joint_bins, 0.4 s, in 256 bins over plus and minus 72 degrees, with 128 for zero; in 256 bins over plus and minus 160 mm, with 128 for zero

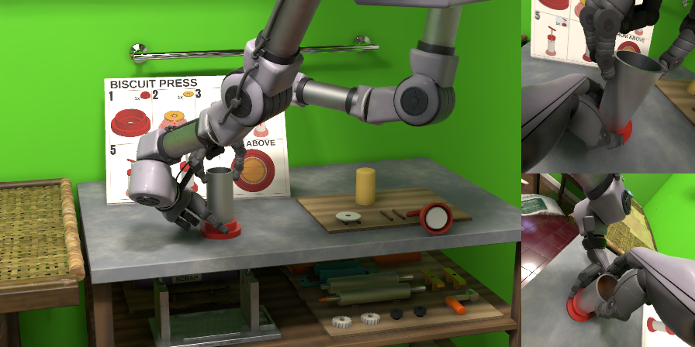R joints 1 -6 94 -159 69 131, 449 -45 883, 1 0 -100, 71 70 1, 47, tips 15 16 124, 23 78 125, 5 77 125, -12 42 56, -28 40 51. L joints 26 -11 40 51 -65 -39, 455 -43 781, -47 -56 -68, -79 62 3, 61, tips 15 -8 124, 24 -80 125, 5 -87 125, -12 -43 55, -28 -40 51. Torso joints 570. Base. Camera -571 1296 1349, 55 -79 -27, -83 -56 -1

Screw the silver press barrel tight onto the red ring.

146 134 103 150 156 71 133 126 116 130 129 134 129 128 134 129 128 127 128 128 128 128 128 128 128 128 128 128 123 128 128 128 128 128 128 128 128 128 128 128 128 128 128 128 128 128 128 128
